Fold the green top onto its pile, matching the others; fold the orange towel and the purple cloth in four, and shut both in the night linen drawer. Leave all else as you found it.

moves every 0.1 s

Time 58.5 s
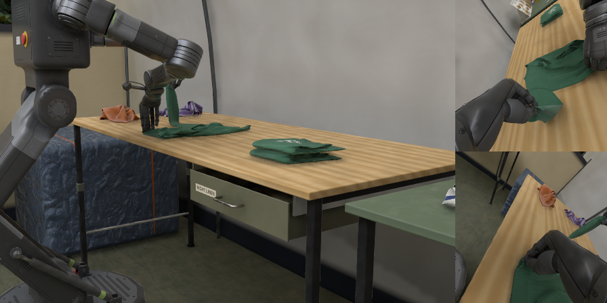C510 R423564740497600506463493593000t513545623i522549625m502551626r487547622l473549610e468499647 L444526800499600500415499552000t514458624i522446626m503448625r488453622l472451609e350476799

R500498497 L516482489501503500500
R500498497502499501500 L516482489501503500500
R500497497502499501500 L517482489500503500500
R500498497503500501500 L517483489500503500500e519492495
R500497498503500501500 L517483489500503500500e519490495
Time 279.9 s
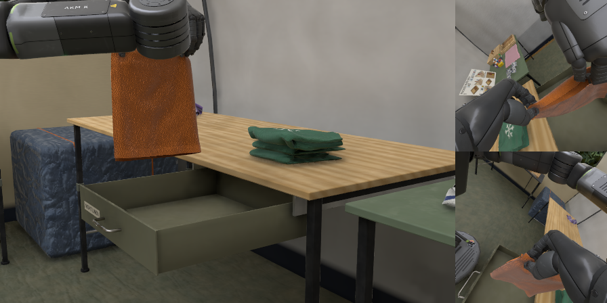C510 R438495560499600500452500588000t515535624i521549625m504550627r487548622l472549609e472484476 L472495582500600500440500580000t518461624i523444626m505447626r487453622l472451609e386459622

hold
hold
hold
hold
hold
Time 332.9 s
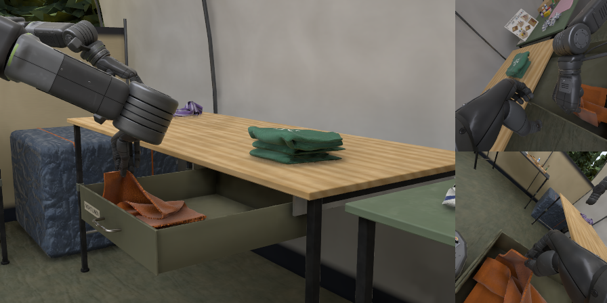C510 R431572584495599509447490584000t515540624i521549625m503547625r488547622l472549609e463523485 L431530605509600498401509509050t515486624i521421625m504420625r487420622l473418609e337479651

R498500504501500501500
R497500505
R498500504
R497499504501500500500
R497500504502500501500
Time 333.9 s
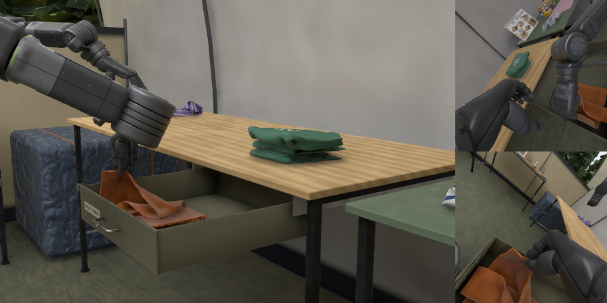C510 R429573590492599513448485584000t515540624i521549625m503547625r488547622l472549609e461525489 L431530605509600498401509509050t515486624i521421625m504420625r487420622l473418609e337479651

R497500504
R497500504501500500500
R497500505502500501500
R497500505
R498500504501500501500
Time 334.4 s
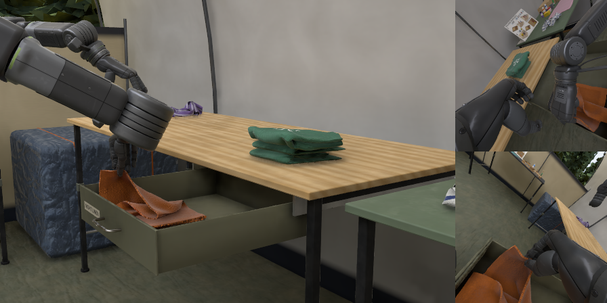C510 R427573593491598514448483584000t515540624i521549625m503547625r488547622l472549609e460527491 L431530605509600498401509509050t515486624i521421625m504420625r487420622l473418609e337479651

R498500504
R497500504502500501500
R497499504
R497499504
R498499504501500500500
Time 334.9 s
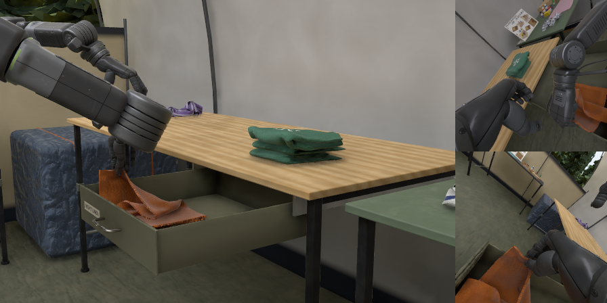C510 R426574596489598516448481583000t515540624i521549625m503547625r488547622l472549609e459528493 L431530605509600498401509509050t515486624i521421625m504420625r487420622l473418609e337479651

R498500503
hold
R499499500501500500500
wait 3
Rt506541475
Rt504533482i498482491m502493495r499504500l499504501
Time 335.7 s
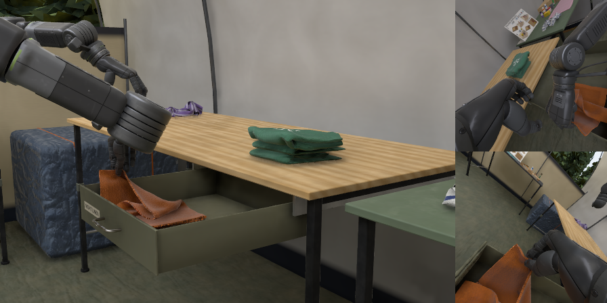C510 R425574597489598517448480583000t515540624i521549625m503547625r488547622l472549609e459528493 L431530605509600498401509509050t515486624i521421625m504420625r487420622l473418609e337479651

Rt501510494i499500498m501508499r499511500l498510501
Rt500489500i500516501m500518500r499519500l500520501
Rt500483501i500519500r500515500l501516500
Rt500480502i500517499m499518501r501510500
Rt500490501i500508499m500508500r501506500l501505499
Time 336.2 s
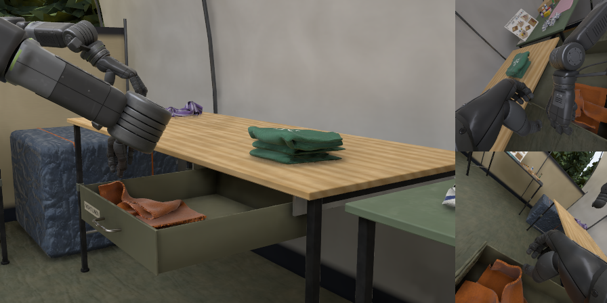C510 R425574597489598517448480583026t515526624i521568625m504567625r487566622l472569610e459528493 L431530605509600498401509509050t515486624i521421625m504420625r487420622l473418609e337479651

Rt500498500i500501500m500503500
hold
hold
hold
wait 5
R505496486499500500500t500495500i500505500m500504500r500505500l500505500 L503500502500504501500
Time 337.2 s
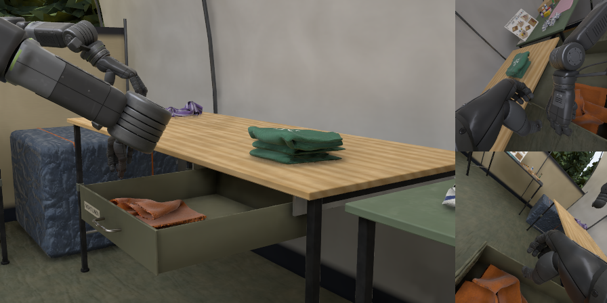C510 R425574596489598517448480583031t515524624i521570625m504570625r488570622l472572609e459528493 L431530605509600498401509509050t515486624i521421625m504420625r487420622l473418609e337479651

R510494472498501499500t500490500i500510500m500510500r500510500l501509500 L507502506501508501500
R514492465498501498500 L509502508501509501500
R513492465497501498500l500505500e510488470 L509502508501509501500
R513492467497500499500 L509502508500510500500
R512493468497500499500 L510503507500510500500
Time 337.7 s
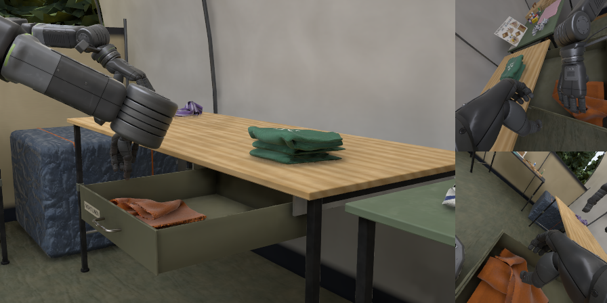C510 R433570579492599513449485584050t515514624i521579625m504580625r488580622l472581609e463524479 L436532610507600498404507526050t515486624i521421625m504420625r487420622l473418609e339480651

R511497471497501499500 L516507500501512501500
R509500474497501499500 L522511492502515502500
R509502476498501499500 L525513487502517502500
R509502476498501499500 L526514486501517502500e536507491
R509502477498501499500 L525514486501517501500
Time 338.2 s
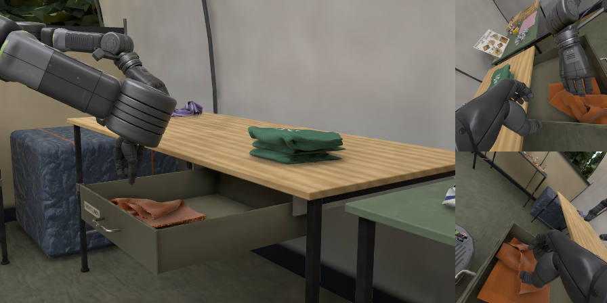C510 R437571568494599509450489586051t515514624i521579625m504580625r488580622l472581609e464521467 L446538606503600498413504549050t515486624i521421625m504420625r487420622l473418609e352483649

R508502477498501499500 L525514487502517501500
R508502477498501499500 L525513487502517502500
R508502478498501499500 L525514486501516502500
R506503484498501499500 L522518482501512501500
R503505490 L519522479502508501500
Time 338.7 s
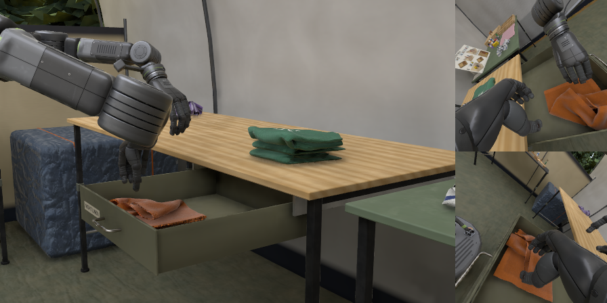C510 R442573556496600506452493587051t515514624i521579625m504580625r488580622l472581609e463519457 L460547598499600500431499572050t515486624i521421625m504420625r487420622l473418609e371490641

R502506493 L518523476502505501500
R502505493499500499500 L518523476502505500500e527510479
R503505493 L518523476501505500500e526510478
R502505493 L518522476501505500500
R502505493 L517524476502504501500
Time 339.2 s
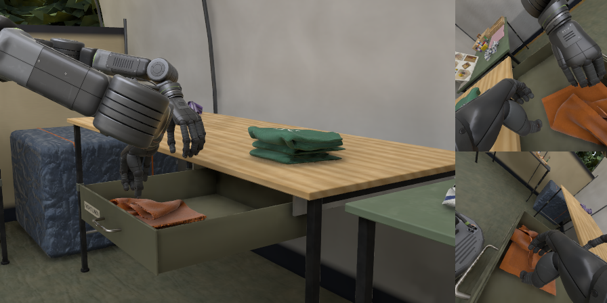C510 R444576553497600505452494587051t515514624i521579625m504580625r488580622l472581609e462519454 L470560586497600503437496578050t515486624i521421625m504420625r487420622l473418609e385497630

R502504494 L517523477502504501500
R502505495 L514523480
R501505497499500500500 L510524484
R500505498 L508525487
R500505499 L508525488
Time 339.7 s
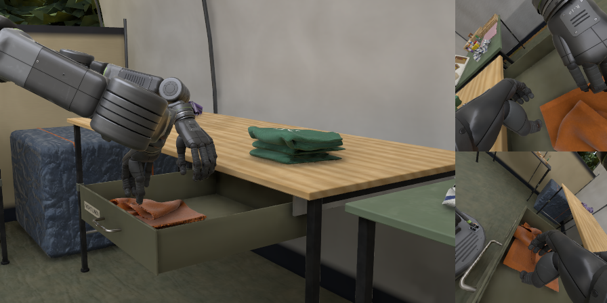C510 R445579551497600504452495587051t515514624i521579625m504580625r488580622l472581609e461520453 L477573577496600504440494580050t515486624i521421625m504420625r487420622l473418609e394505618

R500505498e500498499 L508524487
R500504498 L507522487
R500502499 L504514492
hold
hold
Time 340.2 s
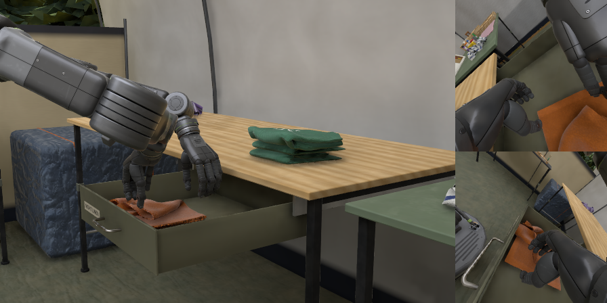C510 R445581550497600504452495587051t515514624i521579625m504580625r488580622l472581609e461520452 L480581572497600504440495580050t515486624i521421625m504420625r487420622l473418609e397511610

hold
L499498500
hold
hold
R498499501
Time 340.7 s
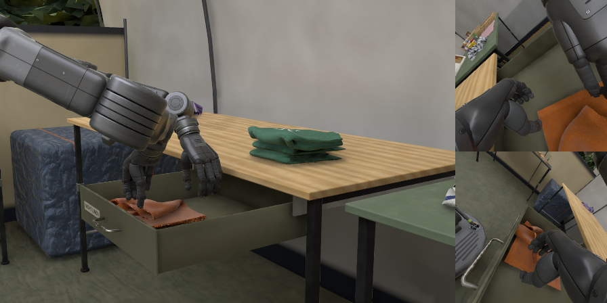C510 R445581550497600504452495587051t515514624i521579625m504580625r488580622l472581609e461520452 L480581572497600504440495580050t515486624i521421625m504420625r487420622l473418609e397511610

hold
hold
hold
L499500500
R499501500 L499502500
R499503501501500500500 L498504500500501500500
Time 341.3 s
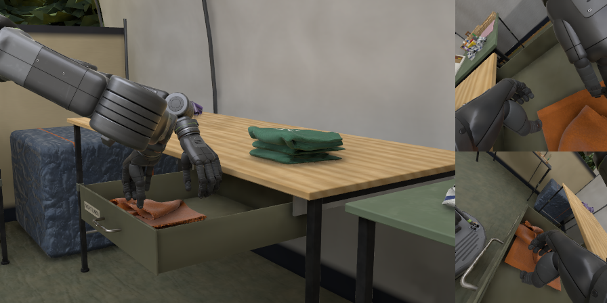C510 R445582550497600504452495587051t515514624i521579625m504580625r488580622l472581609e461520453 L480582572497600504440495580050t515486624i521421625m504420625r487420622l473418609e397511610

R499505501 L498504500
R499505500501499500500 L499504500
R498505500 L499504500501500500500
R498505500 L499505500
R499505500501500500500 L498505500501501500500
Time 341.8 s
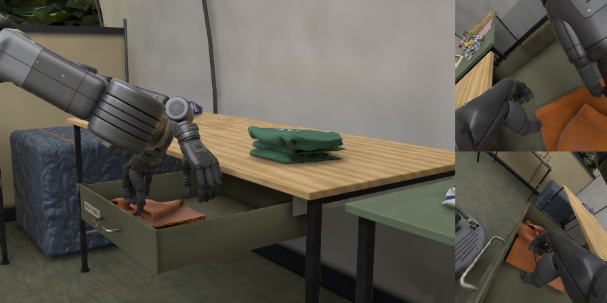C510 R445585550497600506451493587051t515514624i521579625m504580625r488580622l472581609e461521453 L480585572496600505440494580050t515486624i521421625m504420625r487420622l473418609e397513608

R499505500 L498505500
R499505501501499500500 L499505500
R499505501501499500500 L499505500500500501500
R499505500 L499504500
R499505500501500501500 L499504500501501500500
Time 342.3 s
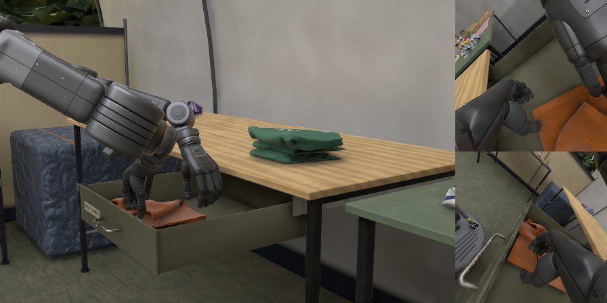C510 R445588550496600507450492586051t515514624i521579625m504580625r488580622l472581609e460523453 L480588572495600506441492581050t515486624i521421625m504420625r487420622l473418609e398515606

R499505500 L498505500
R499504501 L498505500
R498505500501499500500 L498505500
R498505500 L499505500
R499505500 L499505500500501501500
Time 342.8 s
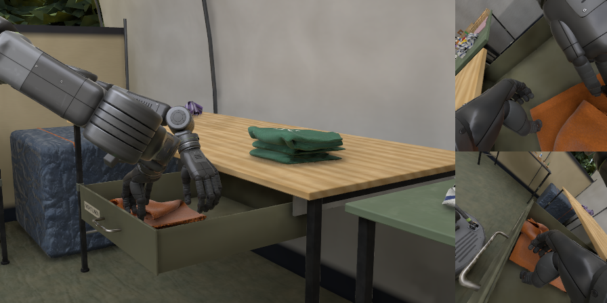C510 R445591551495599509450490586051t515514624i521579625m504580625r488580622l472581609e459525453 L479591572496600507442492581050t515486624i521421625m504420625r487420622l473418609e398516605

R499505501501500500500 L499504500
R499505500 L498504500501501500500e503499496
R499505500501499500500 L498505500
R499504500 L499504500
R499505500 L499505500500500500500
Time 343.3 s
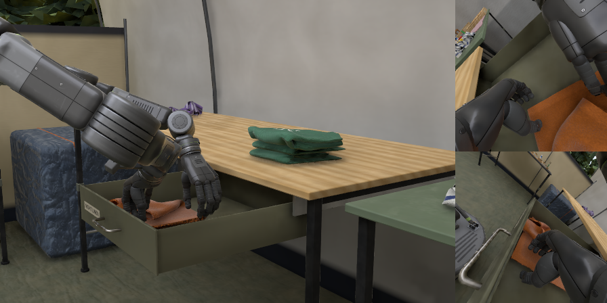C510 R445594551494599510449488585051t515514624i521579625m504580625r488580622l472581609e458526453 L479594572495600508443491582050t515486624i521421625m504420625r487420622l473418609e399517602

R499504500501500500500 L498503500
L498501500
hold
hold
R499499501 L499500500
R499501501 L499501500
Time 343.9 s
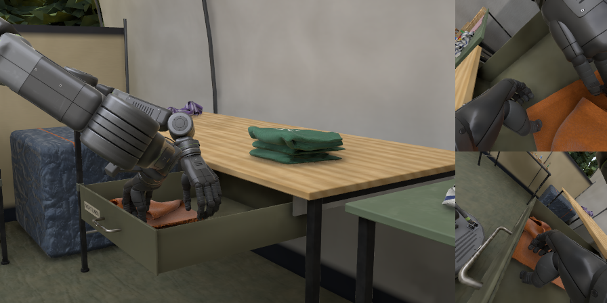C510 R445595551494599511449488585051t515514624i521579625m504580625r488580622l472581609e458527453 L479595572495600508443491582050t515486624i521421625m504420625r487420622l473418609e399518601

R498503501 L498502500
R498503500 L498503500
R499503500 L499503501
R499503501 L499502501
R498503501 L499502500
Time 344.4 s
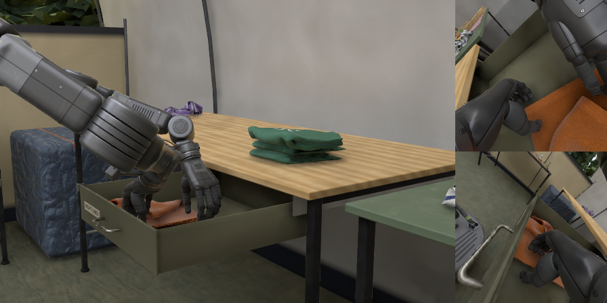C510 R445597551494599511449488585051t515514624i521579625m504580625r488580622l472581609e457528454 L479597572495600508443491582050t515486624i521421625m504420625r487420622l473418609e399519600

R498503501 L498503500
R499503500 L498503500
R499504500 L498503501
hold
R499503500 Lt501499500
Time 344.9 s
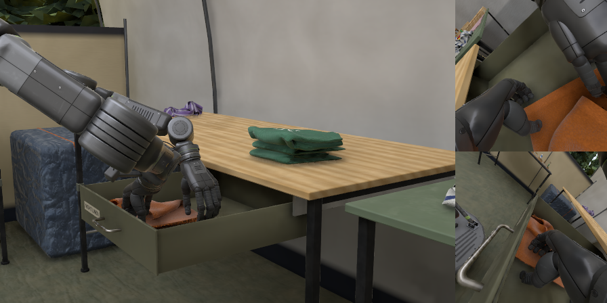C510 R445598551495599511449488585051t515514624i521579625m504579625r488580622l472581609e457529454 L479598572495600507443491582051t515486624i521421625m504421625r487420622l473418609e399520599

Rt499501501 L498503501
Li500499501
hold
R499502499
L498504502501500501500
hold
Lt501499500i500498500
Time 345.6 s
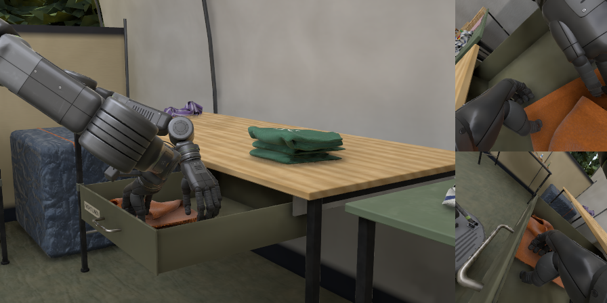C510 R445598551495599511449488585050t515514625i521579625m504580625r488580622l472581609e457529454 L479598572495600507443491582050t515486624i521422625m504420625r487420622l473418609e399520598

Rt498500500 L498504501
hold
Rt499503499i500497500m500497500r500497500l500497500 Lt500496500i500502500m500503500r500503500l500504500
R499502501t499505500i500495500m500495500r500495500l500495500 L498503502t500495500i500505500m500505500r500505500l500506500
Rt500505500i500495500m500495500r500495500l500495500 L497503503t500495500r500505500l500506500
R498502502t500505500i500495500m500495500r500495500l500495500 Lt500496500m500505500r500505500l500506500
Rt500505500i500495500m500495500r500495500l500495500 L496503504t500496500i500505500m500505500r500505500l500506500
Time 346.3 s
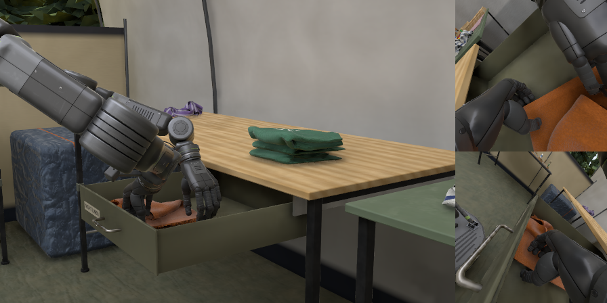C510 R444598552495599511449488585042t515517625i521573625m504573625r488573622l472575609e457529454 L479598572495600507443491582042t515482624i521424625m504427625r487427622l473426609e399520599

R497502502t500505500i500495500m500495500r500495500l500495500 Lt500496500m500505500r500505500l500505500
Rt500505500i500495500m500495500r500495500l500495500 L497503504t500496500i500505500m500505500r500505500l500505500
R497502502t500506500i500495500m500495500r500494500l500495500 L497503504t500496500i500505500m500505500r500505500l500505500
Rt500506500i500495500m500495500r500494500l500495500 Lt500495500m500505500r500505500l500505500
R498502502t500506500i500494500m500495500r500494500l500495500 L497502503t500495500i500505500m500505500r500505500l500504500
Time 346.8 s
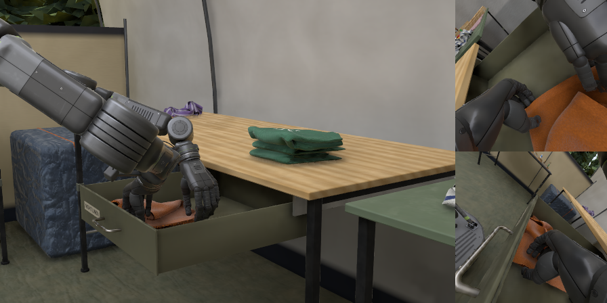C510 R444598552494599511449488585029t515523625i521566626m504566625r488564622l472567609e457529455 L479598573495600507443491582030t515477625i521430625m504435625r487435622l473434609e399520600

R498503502t500507500i500494500m500495500r500494500l500495500 L496502503t500495500i500505500m500505500r500505500l500504500
Rt500507500i500494500m500495500r500494500l500495500 L497503503t500494500i500505500m500505500r500506500l500504500
R498503501t500507500i500493500m500495500r500494500l500495500 L497503503t500494500i500505500m500505500r500506500l500504500
R498502501t500507500i500493500m500495500r500494500l500495500 Lt500494500i500505500m500505500r500506500l500504500
R498503501t500507499i500492499m500494500r500494500l501495500 L497502502t500493500i500505500m500505500r500506500l500504500
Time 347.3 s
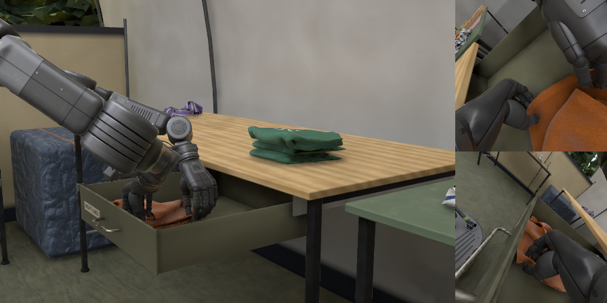C510 R443598554494599511449487585013t515531625i521558627m504559626r488555622l472558609e457530456 L478598574494600508443490582017t516472625i521438625m504442626r487444622l473441609e398520601

Rt500508499i500491499m500494500r500494499l501495500 L497503502t500498500i500505500m500506500r500506500l500504500
R498503500499500500500t500508499i500495499m500494500r500494499l500495500 L497503503i500505500m500506499r500506500l500504500
R499504499t500503499i500497498m500494499r500494499l500495500 Li500506500m500506499r500506499l500504500
Ri500498499m500493499r500496500l500495500 Li500506499m500506499l500504500
Rt501513496i499492497m500497498 Li500507499m500506499l500505500
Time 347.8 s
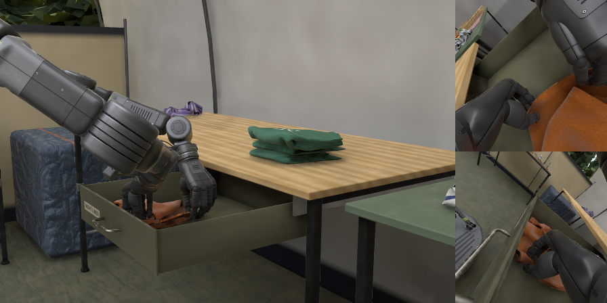C510 R443598554494599512449487585008t514531625i521555626m504553626r487548622l472551609e457530456 L478598575495600508443490582010t515471625i521445626m504448626r487452622l473447609e398520602

R499503498t503530489i498483494m501493496 Li500506499m500506499l500505500
Rt506544479i498476489m501489494l500499500 Li500505500
R500504498t507545475i498474487m501487493 Li500505499
Ri499474487r502493496 Lt500495499m500502499
Rt507545474i498473487m502486493 Lt501478494i499509497m501507497
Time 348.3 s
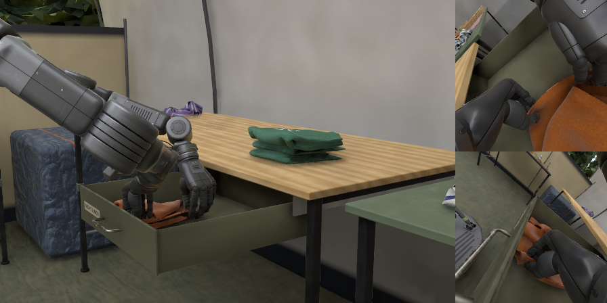C510 R443598554494599512449487585004t514536625i521554626m503554626r488547622l472549609e457530456 L478598575495600508443490582007t515472625i521450625m504451626r487452621l473451609e398520602

Lt504462485i498516492m501511494
Rr501495498 Lt506453475i497523487m502515491
R499504498i497473486 Lt506455475i497523487
Lt506457476
Rr501496498 Lt506457476i497525487
R498502498 L498500502
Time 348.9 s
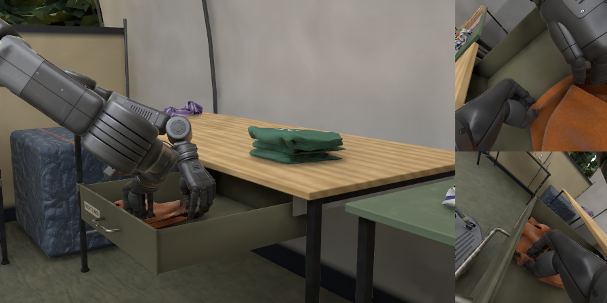C510 R443597554494599512449487585004t515535625i522553626m506554626r488546621l472549609e457530456 L477598575494600508443490582000t515465624i521450625m503451626r487453621l473451609e398520602

R498498498 L498496502t506457476
R498495498498500500500t506545474 L498493503499500499500t506457476
R498492499498500500500 L498490503t506457476
R497490500 L498488503499500499500
R497489500499500500500 L499488502499500499500
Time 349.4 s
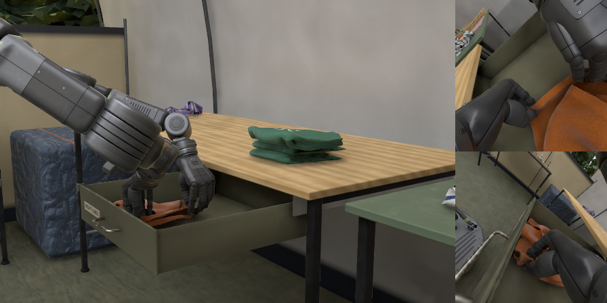C510 R443595554494599510449489585003t515535625i522553626m506554626r488546621l472549609e458528456 L477595575495600507443492582000t515464624i521449626m503451626r487453621l473451609e396518606

R498488500499500499500 L499488502i497526486
R498489500498500500500 L499489502499500499500
R498492500 L499491502
R498495500499500500500 L499494501
hold
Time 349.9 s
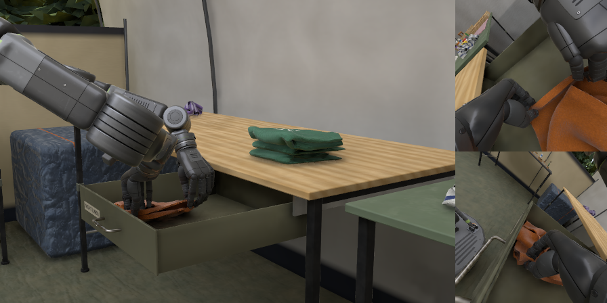C510 R443591554494600508449490585003t515535625i522553626m506554626r488546621l472549609e459526456 L477591576496600506443493582000t516464624i521449626m503451626r487453621l473451609e395516609

R498499500
hold
R498498501 L499498502
R497490502 L498490503
R496482503499500499500 L498481505499499499500
R496477504 L498475506
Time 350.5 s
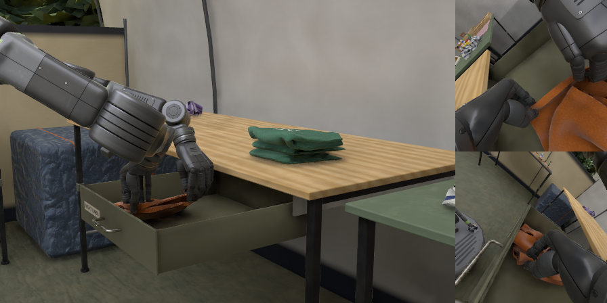C510 R442587555495600508449491585003t515535625i522553626m506554626r488546621l472549609e460525456 L476587576496600505443494582000t516464624i521449626m503451626r487453621l473451609e395515612

R495476504499500499500 L497476506499499499500
R496476504498501499500 L497476505499499499500e496486514
R496476504 L497476506498499499500e496486513
R495476505 L497475506
R495476505499500499500 L497475506499500498500
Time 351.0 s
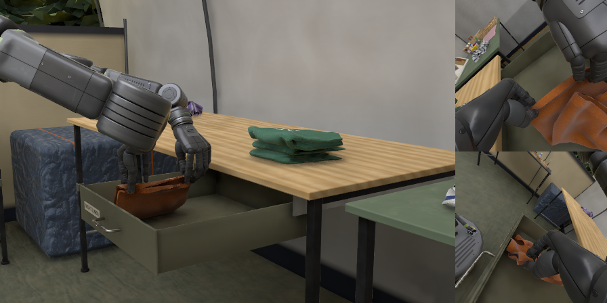C510 R441574557496600506449493586003t515535625i522553626m506554626r488546621l472549609e462521458 L475574579498600502442497581000t516464624i521449626m503451626r487453621l473451609e392508619

R495476504498500499500 L497475506499500498500
R495476504 L497475506
R495476504499500499500e506488507 L497475506498499499500
R495476504499501499500 L498475505
R496475503498501499500 L499475504499499499500
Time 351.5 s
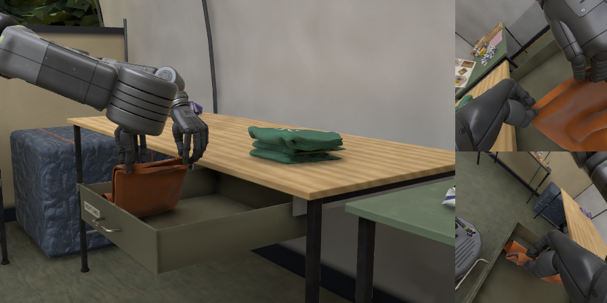C510 R439562559498600504450496587003t515535625i522553626m506554626r488547621l472549609e465516461 L474562581500600500441500581000t516464624i521449626m503451626r487453621l473451609e389503624

R497475501 L499474502
R498474500 L499474502499500499500e499485505
R498474500498500499500 L500474502
R498475500 L500474502
R498474500 L500474501499499499500
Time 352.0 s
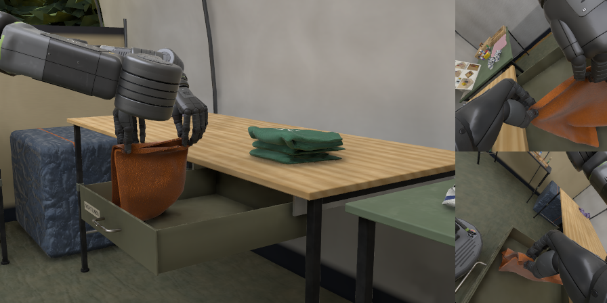C510 R439550559500600501450499587003t515535625i522553626m506554626r488547621l472549609e468510463 L474550581501600499441501581000t516464624i521449626m503451626r487453621l473451609e388496627

R498474500498500500500 L500473501
R497474500 L499474501
R497474500498501499500 L499474501
R498475500 L500474501499500499500
R498475500499500499500e504484506 L500473501e500486500
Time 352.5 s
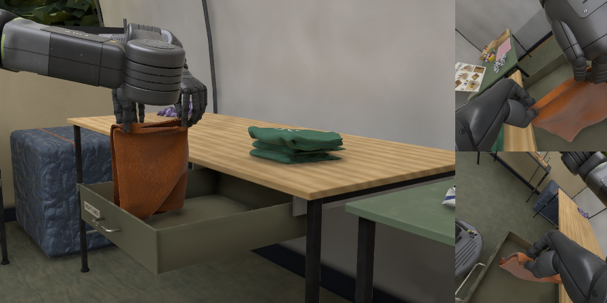C510 R439538559501600499451502587003t515535625i522553626m506554626r488547621l472549609e469504466 L474538581502600497440503580000t516464624i521449626m503451626r487453621l473451609e387491628

R498474500499500499500 L500474502
R497473500498500499500 L499474502500499499500
R498474500 L500474501499499499500
R498475500498500500500 L500474502
R498476500 L500475501
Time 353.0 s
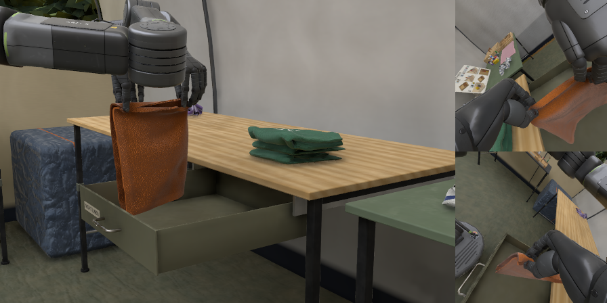C510 R439526559502600497451504587003t515535625i522552626m506554626r488547621l472549609e471497469 L474526581503600496440505580000t516464624i521449626m503451626r487453621l473451609e387484629

R497483500 L500483501
hold
R498498500
hold
hold
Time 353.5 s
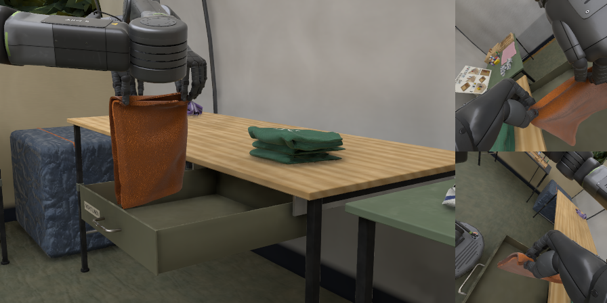C510 R439522559502600496451505587003t515535625i522552626m506554626r488547621l472549609e471495470 L474522581502600496440504580000t516464624i521449626m503451626r487453621l473451609e387483628

hold
hold
hold
hold
hold
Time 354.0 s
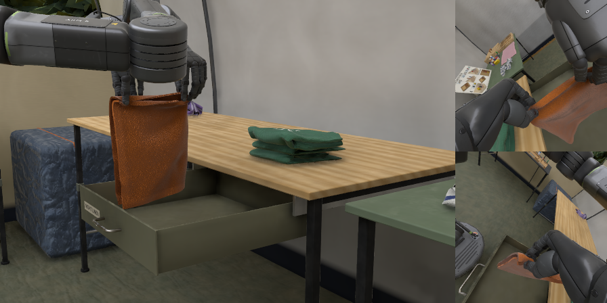C510 R439522559502600496451505587003t515535625i522552626m506554626r488547621l472549609e471495470 L474522581502600496440504580000t516464624i521449626m503451626r487453621l473451609e387483628

hold
hold
hold
hold
hold
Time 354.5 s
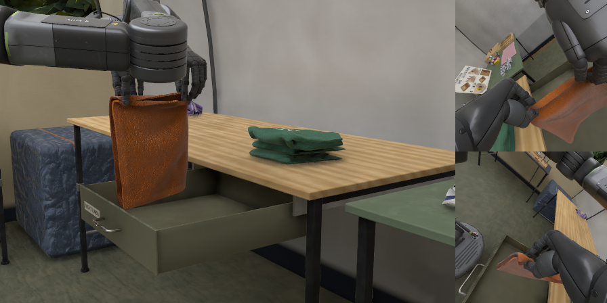C510 R439522559502600496451505587003t515535625i522552626m506554626r488547621l472549609e471495470 L474522581502600496440504580000t516464624i521449626m503451626r487453621l473451609e387483628

hold
hold
hold
hold
hold
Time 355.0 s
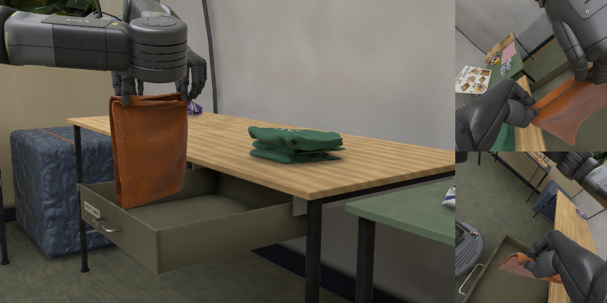C510 R439522559502600496451505587003t515535625i522552626m506554626r488547621l472549609e471495470 L474522581502600496440504580000t516464624i521449626m503451626r487453621l473451609e387483628

hold
hold
hold
hold
hold
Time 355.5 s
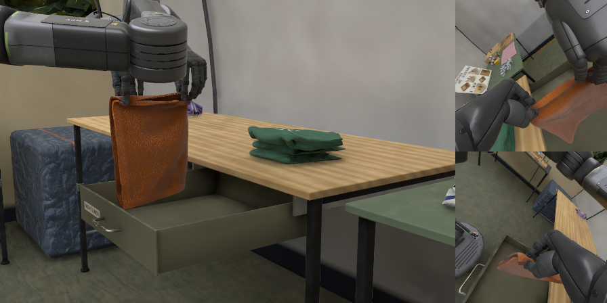C510 R439522559502600496451505587003t515535625i522552626m506554626r488547621l472549609e471495470 L474522581502600496440504580000t516464624i521449626m503451626r487453621l473451609e387483628

hold
hold
hold
hold
hold
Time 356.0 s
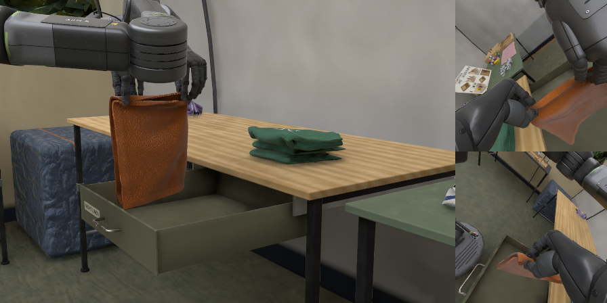C510 R439522559502600496451505587003t515535625i522552626m506554626r488547621l472549609e471495470 L474522581502600496440504580000t516464624i521449626m503451626r487453621l473451609e387483628

hold
hold
hold
R503499493 L504499494
R509500486499500500500 L510500487499500499500
R512500482 L513500483e514499485
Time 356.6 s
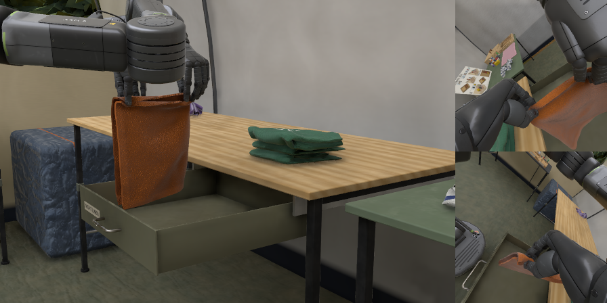C510 R442523556503600495451505587003t515535625i522552626m506554626r488547621l472549609e471495467 L476523578503600495440506580000t516464624i521449626m503451626r487453621l473451609e389483626

R512500482 L513500483500500499500
R512500483 L512499483
R512500483 L512500483
R512500483 L512500484500501499500
R512501483 L512501484
